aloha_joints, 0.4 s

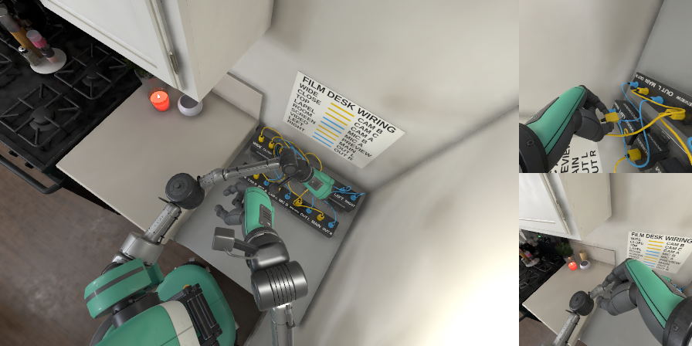R joints 140 -7 -48 47 102 -86 53, 401 204 507, -38 55 -74, 82 57 0, 10, tips 15 29 124, 15 65 126, 6 43 74, -10 40 66, -22 39 59. L joints 108 33 -76 57 108 -58 -72, 751 152 165, 56 -1 -83, -15 98 -11, 5, tips 15 -32 124, 16 -61 125, 7 -45 62, -10 -43 56, -22 -42 51. Torso joints 159. Base. Camera 353 72 1028, 25 26 -93, 85 -52 8
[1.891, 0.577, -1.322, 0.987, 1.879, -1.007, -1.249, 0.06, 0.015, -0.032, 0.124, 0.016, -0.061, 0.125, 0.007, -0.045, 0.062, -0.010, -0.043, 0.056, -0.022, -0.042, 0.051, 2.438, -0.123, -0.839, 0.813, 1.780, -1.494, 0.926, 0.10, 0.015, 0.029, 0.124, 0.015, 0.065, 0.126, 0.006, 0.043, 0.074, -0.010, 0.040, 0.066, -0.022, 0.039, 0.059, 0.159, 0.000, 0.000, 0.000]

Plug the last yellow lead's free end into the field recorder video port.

[1.889, 0.373, -1.408, 0.711, 1.693, -0.827, -1.309, 0.00, 0.018, -0.064, 0.110, 0.021, -0.030, 0.110, 0.007, -0.045, 0.062, -0.010, -0.044, 0.055, -0.022, -0.042, 0.051, 2.431, -0.120, -0.841, 0.820, 1.780, -1.491, 0.928, 0.10, 0.015, 0.029, 0.124, 0.015, 0.064, 0.126, 0.006, 0.043, 0.074, -0.010, 0.041, 0.067, -0.021, 0.039, 0.059, 0.160, 0.000, 0.000, 0.000]
